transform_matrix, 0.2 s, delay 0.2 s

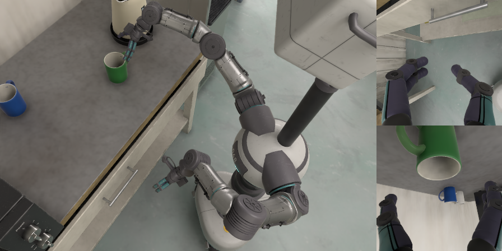R 424 -455 1010, 65 5 -76, -8 100 0, 83, tips 0 -56 92, 8 55 93, -8 55 93. L 386 24 876, 65 3 -76, -63 -53 -57, 27, tips 0 20 96, 8 -18 97, -8 -18 97. Camera 443 351 1856, -18 -46 -87, -97 23 7
right matrix: -0.756 -0.083 0.649 0.424 -0.065 0.997 0.051 -0.455 -0.651 -0.003 -0.759 1.010; gripper: 0.083; thumb: 0.000 -0.056 0.092; index: 0.008 0.055 0.093; middle: -0.008 0.055 0.093
left matrix: 0.417 -0.631 0.654 0.386 -0.848 -0.529 0.030 0.024 0.327 -0.567 -0.756 0.876; gripper: 0.027; thumb: 0.000 0.020 0.096; index: 0.008 -0.018 0.097; middle: -0.008 -0.018 0.097

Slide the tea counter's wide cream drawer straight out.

right matrix: -0.756 -0.083 0.649 0.424 -0.065 0.997 0.052 -0.454 -0.651 -0.003 -0.759 1.010; thumb: 0.000 -0.057 0.092; index: 0.008 0.056 0.093; middle: -0.008 0.056 0.093
left matrix: 0.151 -0.628 0.764 0.399 -0.947 -0.315 -0.072 0.014 0.285 -0.712 -0.642 0.848; gripper: 0.028; index: 0.008 -0.019 0.097; middle: -0.008 -0.019 0.097
